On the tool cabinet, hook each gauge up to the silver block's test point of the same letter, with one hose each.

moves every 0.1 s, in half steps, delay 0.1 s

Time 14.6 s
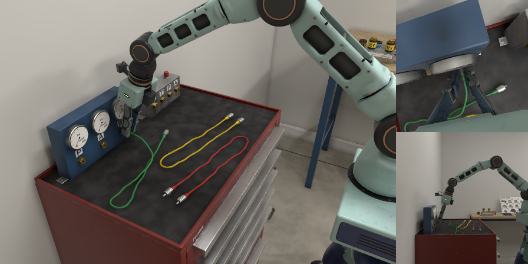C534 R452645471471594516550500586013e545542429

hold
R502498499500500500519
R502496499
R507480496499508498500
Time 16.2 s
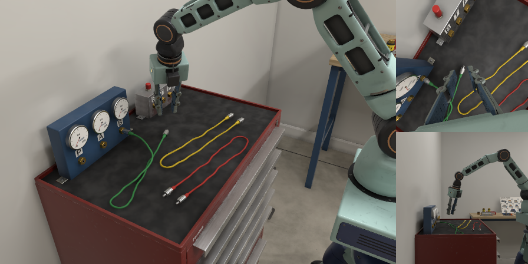C534 R483634484492595529597501525032e555530418

R560500531499538498500
R561500530499538498500
R561500530499538498500
R561502530499538498500
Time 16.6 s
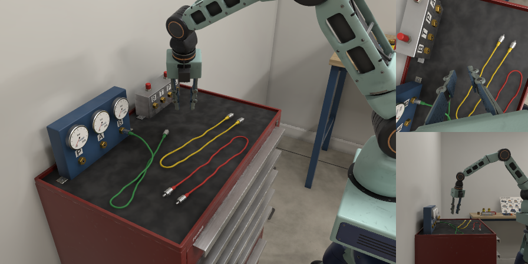C534 R495633489499596529600501500032e556529418

R560504531497538499500
R560506531497538499500
R560510531499540498500
R559514529500540500500
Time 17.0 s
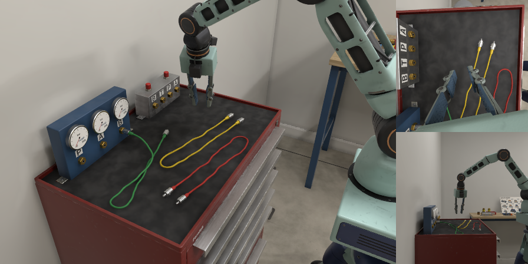C534 R508634496508596526596500471032e557529420

R559518529500538500500
R557524528498538501500
R554528525498538501500
R545528524500532500500
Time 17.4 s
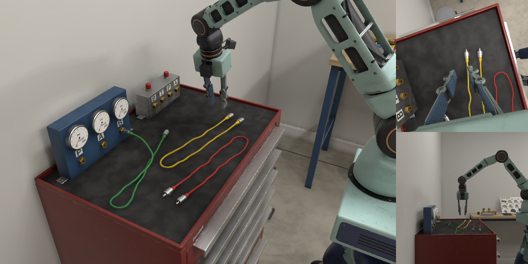C534 R521639502514597522583500444032e556530423

R537528517500524500500
R521518511500514500500
hold
hold
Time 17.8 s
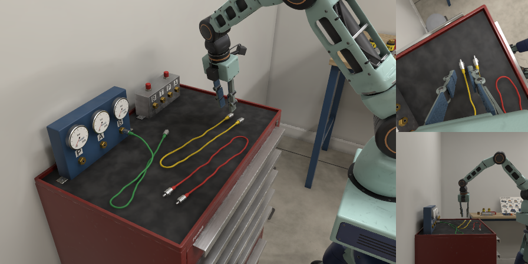C534 R527644506517597519573501432032e555533426

hold
hold
R504512502499498498496
R506524506
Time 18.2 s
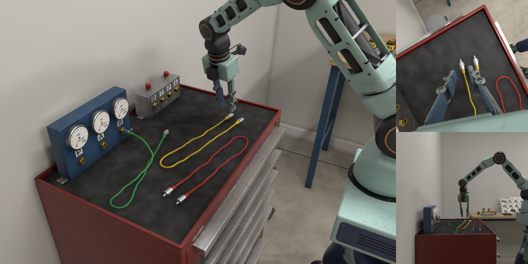C534 R528644506517597519574500433029e554533427

R506536510500500500500
R505538508
R505536504
R504528502
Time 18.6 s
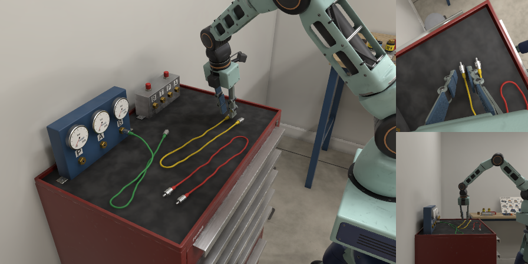C534 R529651507518597519574500433028e552536429

R502514499
R500504500
hold
R500502500500500500472
hold
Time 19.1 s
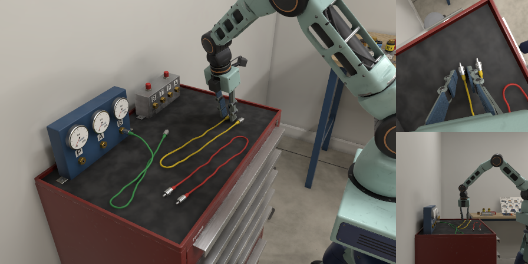C534 R529654507517597519574500433028e551537430

hold
hold
hold
hold
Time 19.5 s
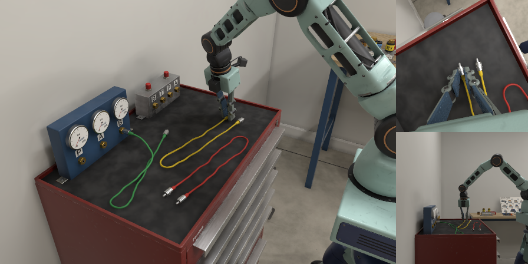C534 R529654507517597519574500433014e551537430

hold
hold
hold
hold
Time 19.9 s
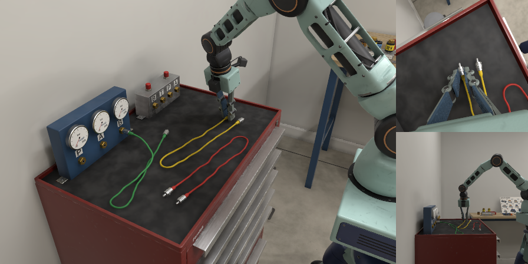C534 R529654507517597519574500433014e551537430

R498480501500490500500
R497458499500478500500
R492436491500470500500
R482428483500464500500
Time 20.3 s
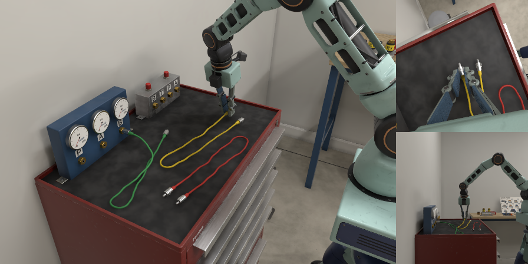C534 R529648507515597521581500441014e554534429

R462444465499462498500
R445468450499462498500
R435488441500462500500
R436498439500462500500
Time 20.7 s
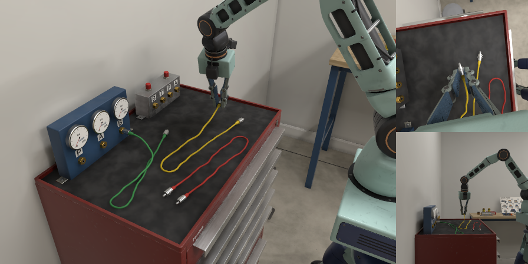C534 R517638497508596525595500470014e561527421

R436502439500462500500
R433502438498460501500
R432502436498460501500
R433502438498462501500
